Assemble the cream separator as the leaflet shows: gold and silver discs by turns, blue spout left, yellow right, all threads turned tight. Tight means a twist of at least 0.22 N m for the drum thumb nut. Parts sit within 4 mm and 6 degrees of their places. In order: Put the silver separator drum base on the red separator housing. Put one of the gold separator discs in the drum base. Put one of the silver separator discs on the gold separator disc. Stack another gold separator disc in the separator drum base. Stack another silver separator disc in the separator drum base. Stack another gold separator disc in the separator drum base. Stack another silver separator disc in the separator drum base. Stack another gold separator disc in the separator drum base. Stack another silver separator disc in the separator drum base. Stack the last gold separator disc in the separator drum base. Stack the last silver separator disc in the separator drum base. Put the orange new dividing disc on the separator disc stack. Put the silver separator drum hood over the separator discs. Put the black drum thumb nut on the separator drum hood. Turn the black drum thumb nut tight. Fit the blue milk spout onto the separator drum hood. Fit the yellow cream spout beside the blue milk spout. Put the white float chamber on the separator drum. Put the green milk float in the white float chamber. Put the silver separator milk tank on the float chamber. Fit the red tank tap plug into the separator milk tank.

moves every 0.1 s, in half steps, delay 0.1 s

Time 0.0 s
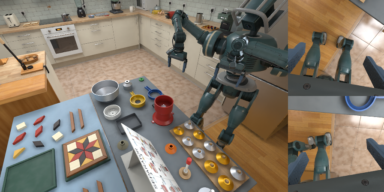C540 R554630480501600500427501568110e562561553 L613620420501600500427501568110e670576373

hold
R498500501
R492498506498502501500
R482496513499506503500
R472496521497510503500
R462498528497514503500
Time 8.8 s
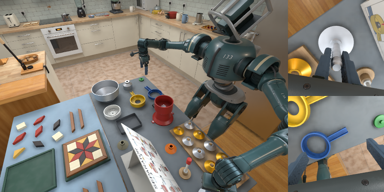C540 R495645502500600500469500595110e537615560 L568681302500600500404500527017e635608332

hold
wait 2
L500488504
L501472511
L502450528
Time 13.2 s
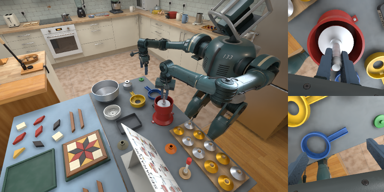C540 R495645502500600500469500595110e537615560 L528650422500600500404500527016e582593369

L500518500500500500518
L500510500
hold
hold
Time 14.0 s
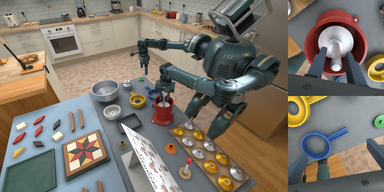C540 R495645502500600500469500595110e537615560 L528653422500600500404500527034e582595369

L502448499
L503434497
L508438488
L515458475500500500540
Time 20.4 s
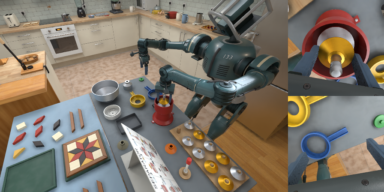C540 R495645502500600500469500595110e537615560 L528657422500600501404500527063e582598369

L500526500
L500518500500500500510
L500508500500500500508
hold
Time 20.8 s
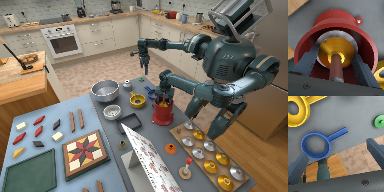C540 R495645502500600500469500595110e537615560 L528664422500600501404500527068e581601369

hold
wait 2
L500488500
L500470500
L502444499
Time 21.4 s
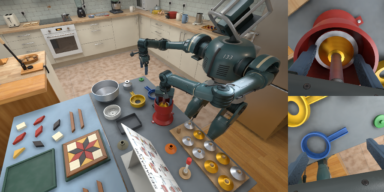C540 R495645502500600500469500595110e537615560 L528663422500600501404500527071e581601369

L507424497
L517416490
L534420482500500500506
L557448470
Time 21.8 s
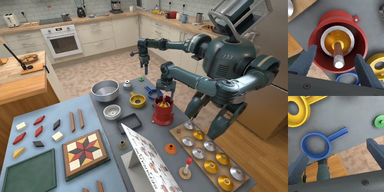C540 R495645502500600500469500595110e537615560 L530648421500600501404500527071e583593367

L574482460
L579518455
L577548456
L572570460
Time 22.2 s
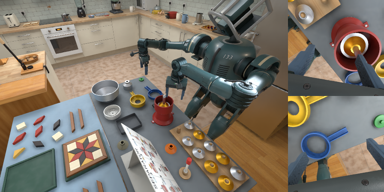C540 R496645502500600500469500595110e537615560 L544643413499600501404499527077e593591355

L565578464
L558582467e543536465
L553584471e543536469
L549582473e539534475
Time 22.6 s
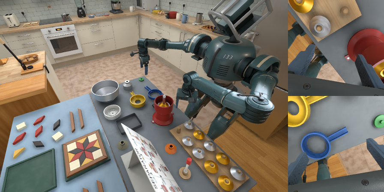C540 R495645502500600500469500595110e537615560 L559659405500600501404500527077e604599345

L544574476
L529552482
L517532490498500501500
L509514496
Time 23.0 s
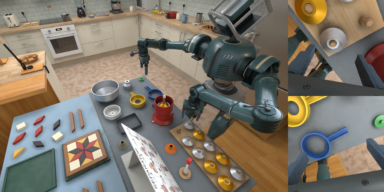C540 R496645502500600500469500595110e537615560 L568674400500600501404500527077e611605340

L504504498
hold
hold
L498508501
L498516501
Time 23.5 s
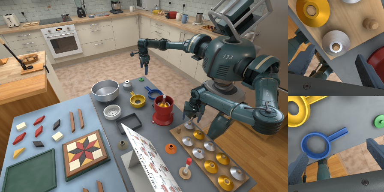C540 R495645502500600500469500595110e537615560 L569676400499600500404499527077e612606340

L500530500
L500542500
L500540500
L500532500
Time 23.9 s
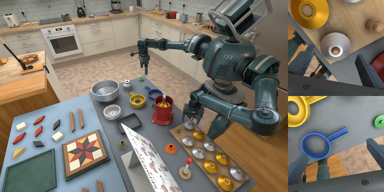C540 R496645502500600500469500595110e537615560 L569683400500600500404500527077e612610340

L500524500
L500516500500500500480
L500508500
hold
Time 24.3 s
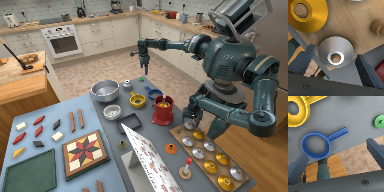C540 R495645502500600500469500595110e537615560 L569688400500600500404500527077e611613341

hold
hold
hold
hold
L500488500500500500490
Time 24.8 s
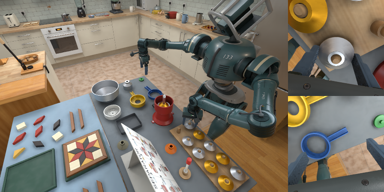C540 R495645502500600500469500595110e537615560 L569688400500600500404500527063e611613341

L498470501
L493442503
L484422507
L470410516
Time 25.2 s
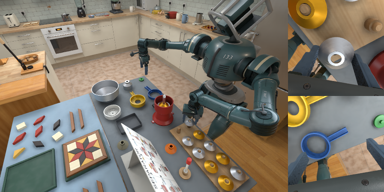C540 R495645502500600500469500595110e537615560 L568679400499600500404499527063e611610340

L457408526
L448410530
L444414532e452448535
L441416534e452452539
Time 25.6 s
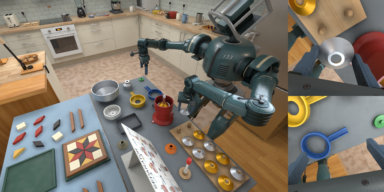C540 R495645502500600500469500595110e537615560 L558660406500600500404500527063e604600344

L435420536e452460544
L430430539
L424442541
L421464543500500500500
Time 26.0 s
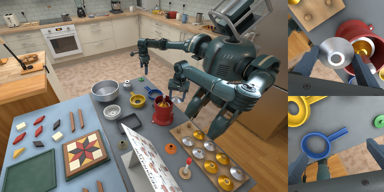C540 R496645502500600500469500595110e537615560 L544643414500600500404500527063e593591354

L422486542
L442502531
L464506518
L484506507
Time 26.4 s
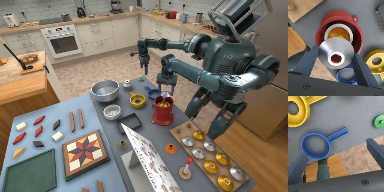C540 R495645502500600500469500595110e537615560 L529640422501600500404501527063e583589368

hold
hold
hold
hold
L502510499
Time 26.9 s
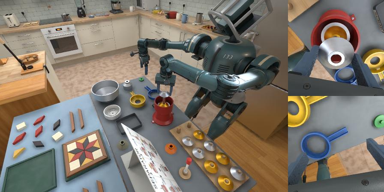C540 R495645502500600500469500595110e537615560 L528641422500600500404500527063e582589370

L502520499
L500528500
L500532500
L500538500
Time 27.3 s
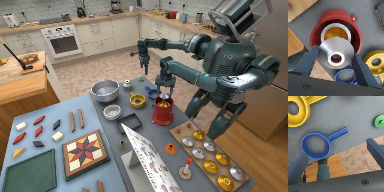C540 R495645502500600500469500595110e537615560 L528645422500600500404500527063e582591369

L500542500
L500550500
L500556500
L500550500
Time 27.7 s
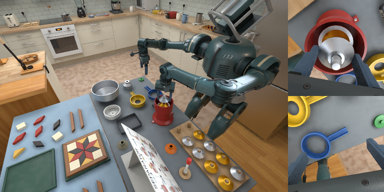C540 R495645502500600500469500595110e537615560 L529654422500600500404500527063e581596369

L500540500
L498526501
L498516501500500500510
L500508500500500500508
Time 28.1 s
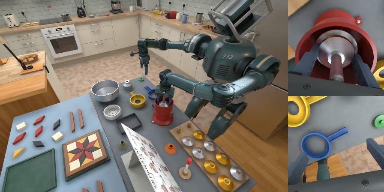C540 R495645502500600500469500595110e537615560 L528663422500600500404500527063e581601369

hold
hold
hold
hold
L500486500
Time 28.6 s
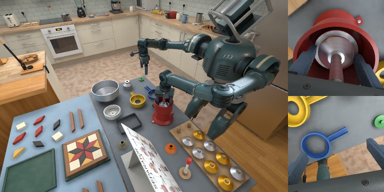C540 R495645502500600500469500595110e537615560 L528664422500600500404500527071e581601369

L500468500
L501442497
L506422495
L519414485
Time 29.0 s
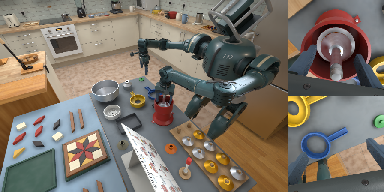C540 R495645502500600500469500595110e537615560 L529655422500600500404500527071e582598369

L534420473500500500506
L555446457
L571480443
L575518437
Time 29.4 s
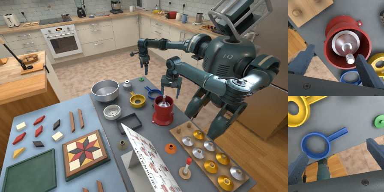C540 R495645502500600500469500595110e537615560 L538641415499600500404499527077e587590361

L574548440
L571564443
L568566447e564528449
L568566447e569522453
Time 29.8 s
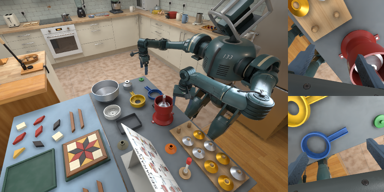C540 R495645502500600500469500595110e537615560 L554651402499600500404499527077e601594347

L567566445e574528455
L565566446
L564566447
L563564449
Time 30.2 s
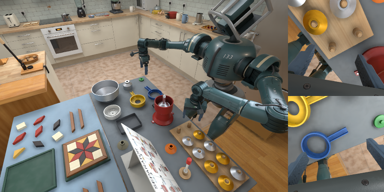C540 R495645502500600500469500595110e537615560 L568665390500600500404500527077e617600337

L556554455
L541540468
L524524480
L511512491
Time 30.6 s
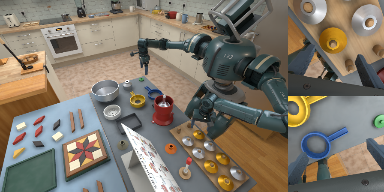C540 R496645502500600500469500595110e537615560 L579676382500600501404500527077e632605332

hold
hold
hold
L500506500
L499516498
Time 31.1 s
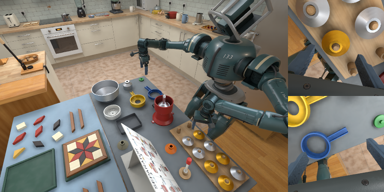C540 R495645502500600500469500595110e537615560 L580677381500600500404500527077e634606332

L500532500
L500542500
L500540500
L500534500
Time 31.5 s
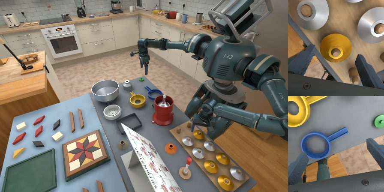C540 R495645502500600500469500595110e537615560 L580684381500600500404500527077e634609332

L500524500
L500516500498500501480
L500508500
L500504500500500500500
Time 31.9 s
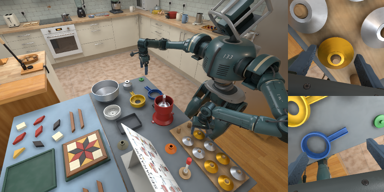C540 R495645502500600500469500595110e537615560 L580689381500600500404500527068e633611333

hold
hold
L500490500
L500474500500500500490e501484497
L496448502e500470496
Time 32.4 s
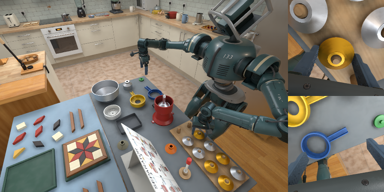C540 R495645502500600500469500595110e537615560 L580688381500600500404500527063e633611333

L492430506
L477422522
L459424534
L444430545
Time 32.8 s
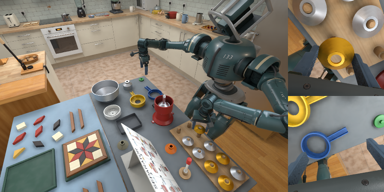C540 R496645502500600500469500595110e537615560 L577674383500600500404500527063e631605332

L437438551
L436440551
L436442551
L435442554e429468541
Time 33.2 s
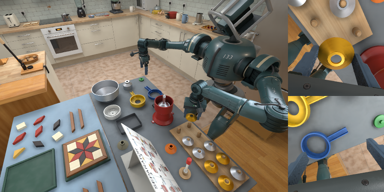C540 R495645502500600500469500595110e537615560 L564660394500600500404500527063e614599338

L434442552e433462546
L436440551
L436442553
L433450555
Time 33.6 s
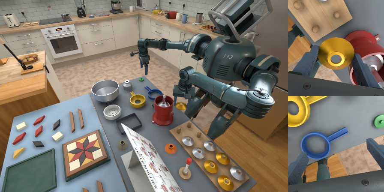C540 R495645502500600500469500595110e537615560 L550647405500600500404500527063e599592348

L429460557
L432482553
L438502548
L455514536
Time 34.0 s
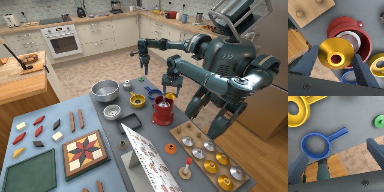C540 R495645502500600500469500595110e537615560 L535639417500600500404501527063e587588363

L472514521
L488508508
hold
hold
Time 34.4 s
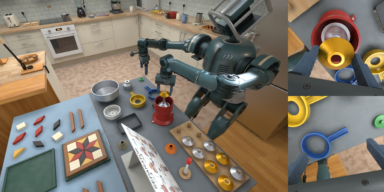C540 R495645502500600500469500595110e537615560 L528641422500600499404500527063e582589370

hold
L500500500502500499500
L500508500
L500520500
L502530499
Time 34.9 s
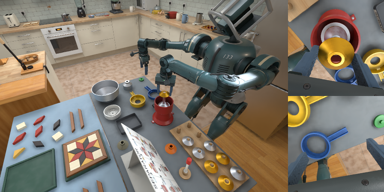C540 R495645502500600500469500595110e537615560 L528642422500600500404500527063e582590369

L500532500
L499540498
L500554500
L500560500
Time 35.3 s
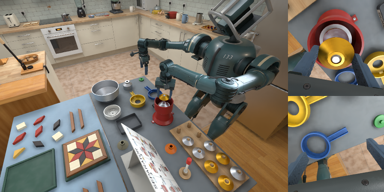C540 R496645502500600500469500595110e537615560 L528649422500600500404500527063e582593369

L500558500
L500546500
L500530500
L500516500500500500510
